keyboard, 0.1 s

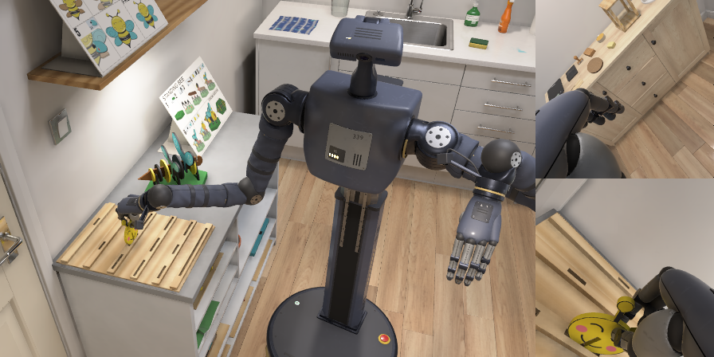R -435 1136 1263, -13 96 25, -94 -20 27, 0, tips 15 40 124, 16 56 125, 7 43 69, -10 40 62, -21 40 56. L 411 766 761, 0 100 0, 46 0 89, 96, tips 15 12 123, 21 -106 124, 4 -106 125, -13 -107 122, -28 -104 102. Base. Camera 1223, 1 60 80, 100 -2 0

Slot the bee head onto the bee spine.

R> d2 r16 w3 q1 middle 0 0 -2 ring 0 0 -2 little 0 0 -1
